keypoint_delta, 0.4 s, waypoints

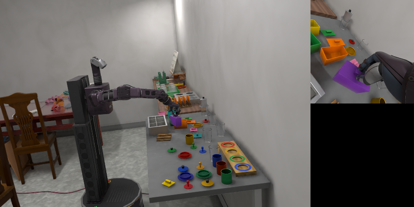R 78 601 1906, 3 100 3, 96 -4 29, 7, tips 11 28 105, 20 47 106, 5 48 105, -9 36 47, -19 36 43. Base. Camera 752, -3 25 97, 99 11 0

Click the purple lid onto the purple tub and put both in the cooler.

R380482611505499505493500491t502517494i497490496m500494497r500500500l500500500 B500500500
